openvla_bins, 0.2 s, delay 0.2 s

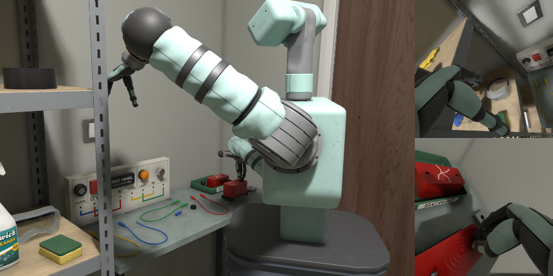R 151 182 1567, -2 98 19, 40 -16 90, 17, tips 11 24 104, 17 54 105, 3 54 104. L -249 -98 959, -2 98 18, 98 6 -21, 81, tips 13 10 103, 18 -89 104, 3 -90 105. Base. Camera 564, 2 -98 -18

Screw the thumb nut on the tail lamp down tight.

128 128 128 128 155 132 6 125 111 137 129 139 133 128 133 130 128 128 128 128 128 128 255 128 128 128 128 128 128 128 128 128 128 128 128
